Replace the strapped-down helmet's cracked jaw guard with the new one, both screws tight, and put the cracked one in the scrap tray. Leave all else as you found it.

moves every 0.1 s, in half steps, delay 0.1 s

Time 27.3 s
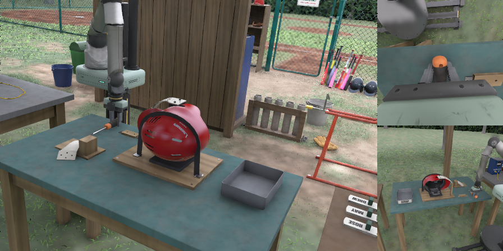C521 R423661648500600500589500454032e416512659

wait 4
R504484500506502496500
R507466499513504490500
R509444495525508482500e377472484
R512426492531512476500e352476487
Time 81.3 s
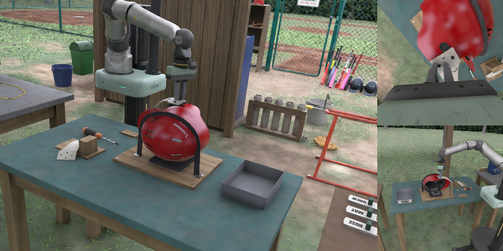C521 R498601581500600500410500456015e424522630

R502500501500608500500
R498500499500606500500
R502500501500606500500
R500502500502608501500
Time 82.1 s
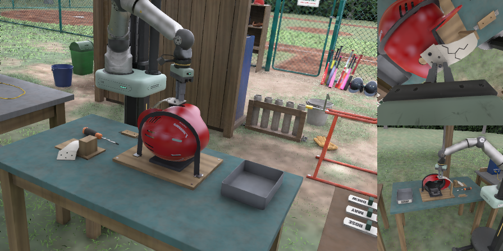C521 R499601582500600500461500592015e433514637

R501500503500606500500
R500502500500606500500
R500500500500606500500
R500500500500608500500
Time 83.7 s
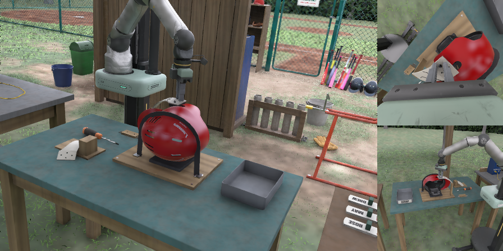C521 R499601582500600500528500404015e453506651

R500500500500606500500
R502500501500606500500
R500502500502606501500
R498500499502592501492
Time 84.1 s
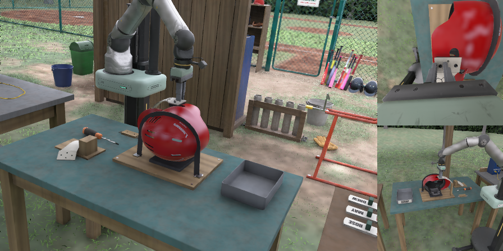C521 R499601582500600500450500414015e458507654

R500500500500516500500
R500500500498436499500
R500500500498400499500
R500500500500392500497
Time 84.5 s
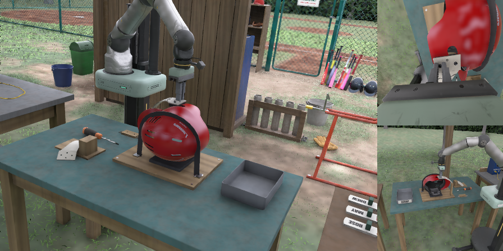C521 R499601582500600500454500411008e459507655

R500500500500392500505
R500500500500394500500
R500498500500394500500
R502498501500394500500
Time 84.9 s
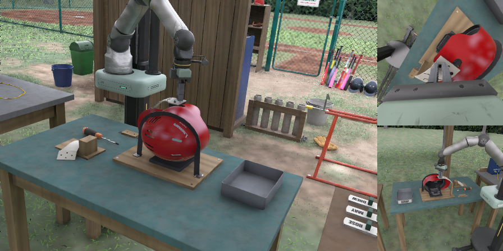C521 R499601582500600500534500406008e454507651

R502498501500392500500
R499498502500392500500
R499498502500394500500
R499498502502394501500
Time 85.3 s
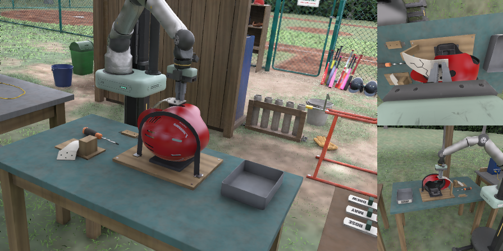C521 R499601581500600499592500460008e448507648

R499498502502394501500
R499498502500394500500
R499498502500394500500e470508479
R499498502500392500500
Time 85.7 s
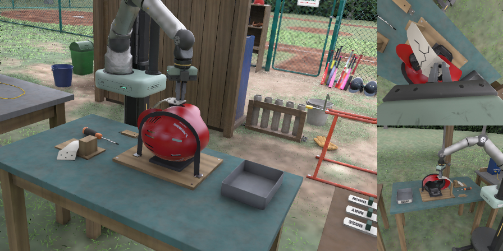C521 R499601581500600499592500539008e443508645

R499498502502392501500
R499498502500394500500
R499498502500394500500
R497498501500394500500
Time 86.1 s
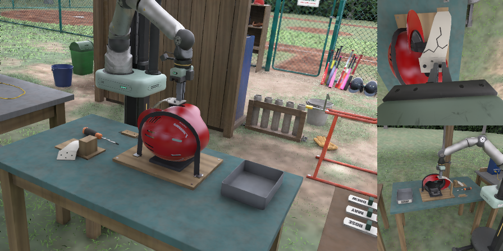C521 R499601582500600500535500594008e438510640

R497498501500394500500
R498498499500394500500
R498498499500392500500
R498498499500392500500
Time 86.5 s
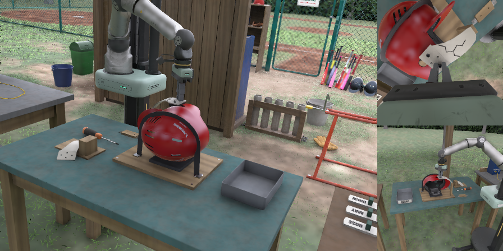C521 R499601582500600500456500590008e433513637

R498498499500394500500
R498498499498394499500
R498498499498394499500
R498498499500394500500e479522483
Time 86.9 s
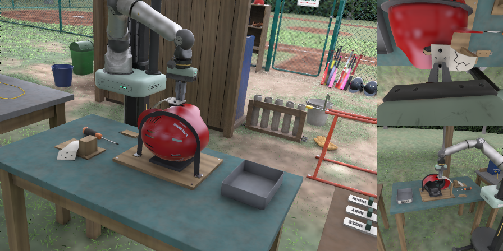C521 R499601582500600500404500529008e429517633

R498498499500392500500
R498498499498394499500
R498498499498394499500
R498498499500400500500
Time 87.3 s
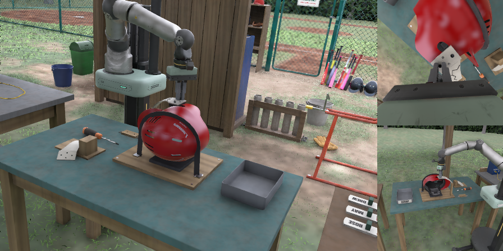C521 R499601582500600500413500451008e425522630

R498498499500438500500
hold
hold
hold
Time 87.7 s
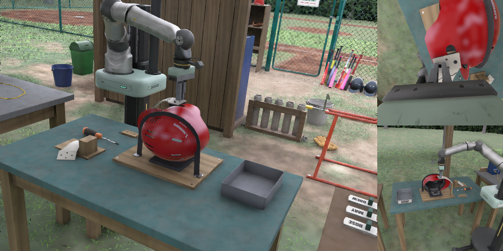C521 R499601582500600500438500422008e423524628

R498498499499546502510e505494504
R498498499499592502507
R501500503500610500500
R503500503500610500500
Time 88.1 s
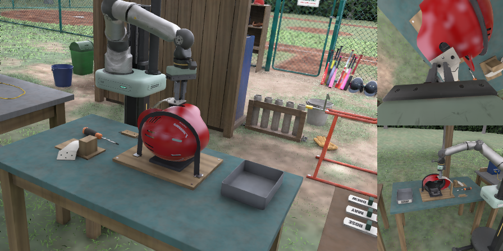C521 R499601581500600500410500456015e424523629

R500500500500608500500
R500502500502608501500
R502500501501608498500
R500500500500608500500
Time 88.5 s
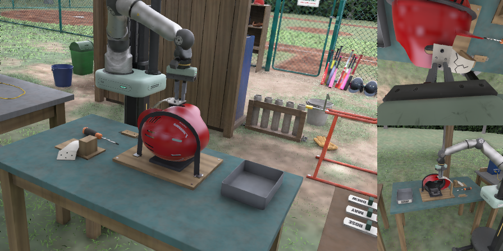C521 R499601582500600500407500537015e428518633

R500500500500610500500e516486513
R500500500500610500500
R500500500502608501500
R502500501502592501485
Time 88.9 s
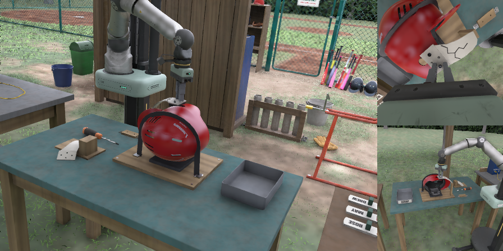C521 R499601582500600500465500594015e432514636

R500500500500518500500
R498498499498436499500
R498498499500398500500
R498498499500390500500
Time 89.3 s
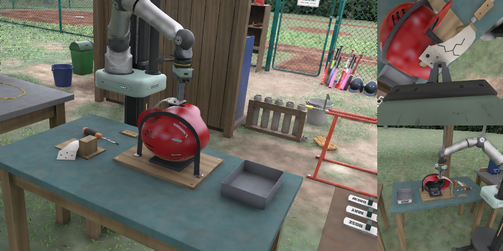C521 R499601582500600500460500592008e433513637

R498496499500390500500
R500498500500392500500
R500500500498392499500
R500500500498392499500e477522482
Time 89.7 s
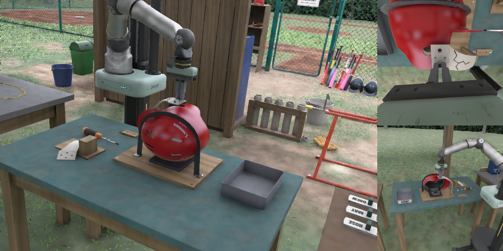C521 R499601582500600500405500532008e429517634

R500498500500392500500
R498500499500392500500
R500498500500392500500
R500498500500400500500
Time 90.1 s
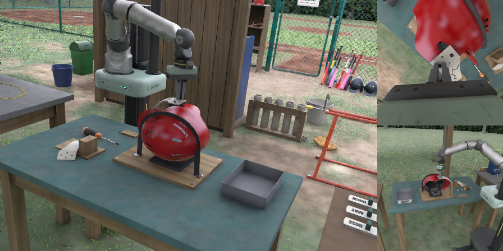C521 R499600582500600500412500452008e425522630

R502500501500438500500
hold
R500500500500498500500
hold
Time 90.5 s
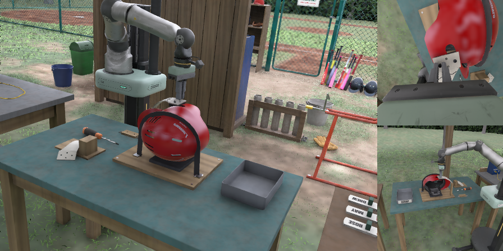C521 R499600582500600500436500423008e423524629

R500498500
R500482500500502500500
R497466503500508500500
R479452515500530500500
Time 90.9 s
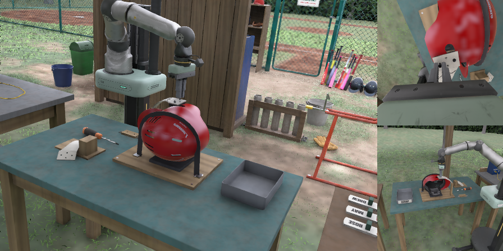C521 R499598582500600500435500424008e423523629

R457452532500550500500e456446529
R431474554500560500500
R411502570500562500500
R400514576502562501500
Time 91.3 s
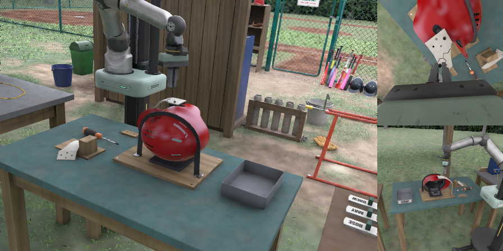C521 R487591590500600499412500453008e415512635

R401518574503562499500
R407526570502562501500
R415534565502562501500
R427546557500562500500
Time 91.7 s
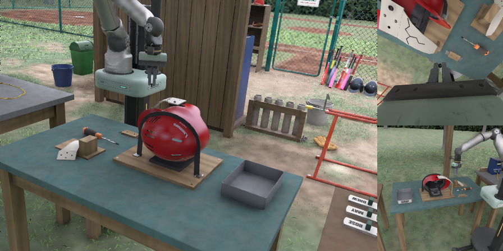C521 R466595607500600500400500499008e401497651

R435556547500562500500
R448568537502560501500
R459582531502560501500
R472596521500562500500
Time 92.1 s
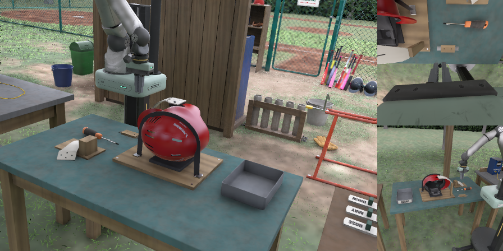C521 R453609616500600500411500545008e399491659

R481604514500562500500
R491614507500562500500
R498620504500562500500
R502612501499556502500
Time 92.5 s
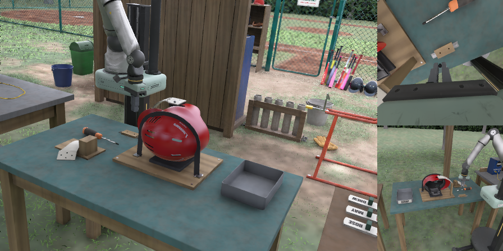C521 R450633619500600501441500581008e407497650

R500596500499548502500
R500566500498534499500
R500540500498520499500
R500516500500508500500
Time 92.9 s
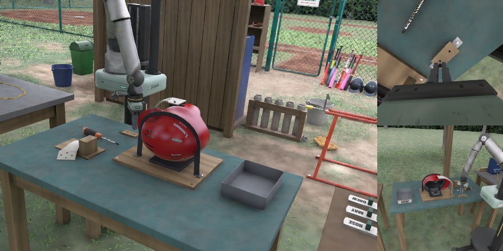C521 R450652619500600500469500595008e422508639

R500504500
hold
hold
hold
hold
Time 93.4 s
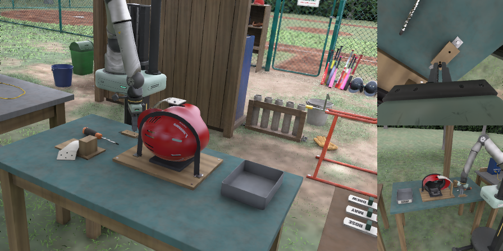C521 R450653619500600500471500596008e423510638

hold
R500506500
R503514499
R503516499
R500514500
R500512500
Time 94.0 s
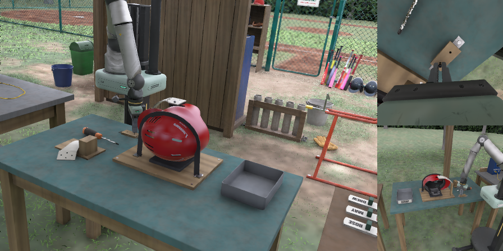C521 R450655619500600500471500596008e425511637

R502512501
hold
hold
R500500500
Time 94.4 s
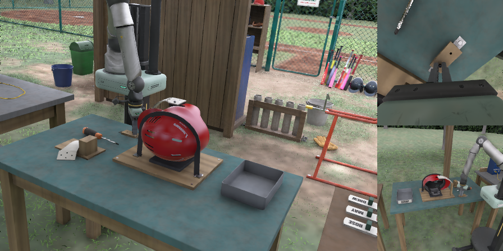C521 R450657619500600500471500596008e427513636

hold
R500500500500502500510
R500500500500502500507
hold
hold
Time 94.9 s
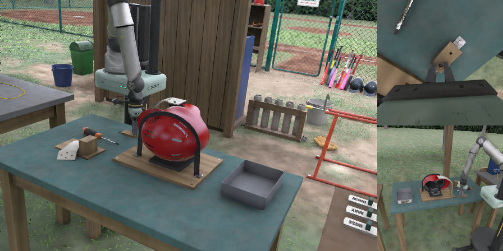C521 R450657619500600500472500596015e427513636

R500498500
R501482498500504500500
R503462497500514500500
R508434490500548500500
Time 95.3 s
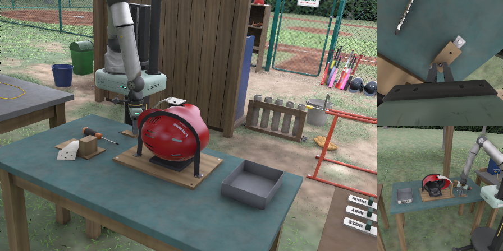C521 R450656619500600500473500596015e426512637

R514412486500582500500
R518402483500598500500
R518402483502602501500
R518402482502602501500
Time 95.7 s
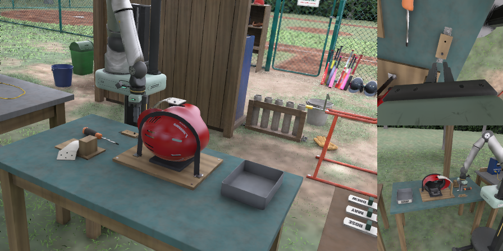C521 R453638616500600499526501597015e423500647

R516402483500602500500
R516402483500602500500
R518404482500602500500
R520406478500602500500
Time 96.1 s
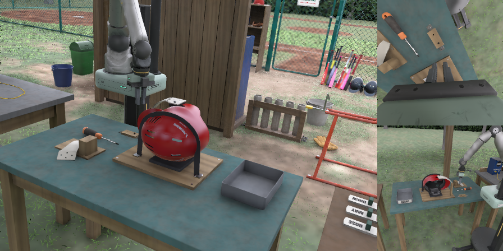C521 R457616613500600500587500550015e425488661

R522410477501602498500
R528418468501602498500
R536426460502600501500
R545438453502602501500
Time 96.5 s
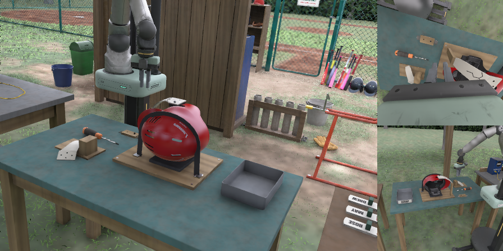C521 R462596607500600500597500474015e428483671

R552448446500602500500
R557462439500602500500
R561474436500602500500
R561492436500602500500
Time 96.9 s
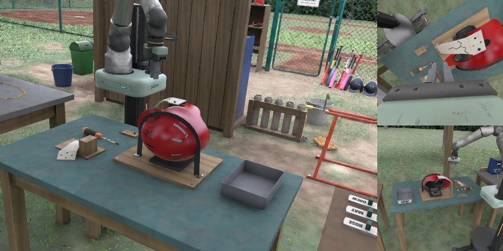C521 R473584595500600500551500414015e436487668

R557510439500604500500
R553530444500604500500
R549546449498600499500
R542556455498592499500
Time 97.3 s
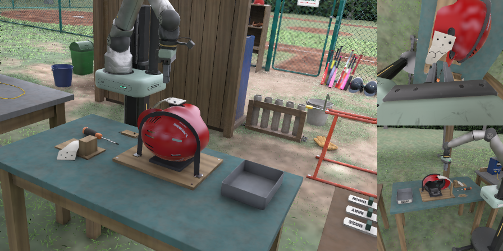C521 R485586582500600501475501403015e449497659

R535556462500578500500
R523542475500556500500
R514526486498534499500
R507512494498516499500
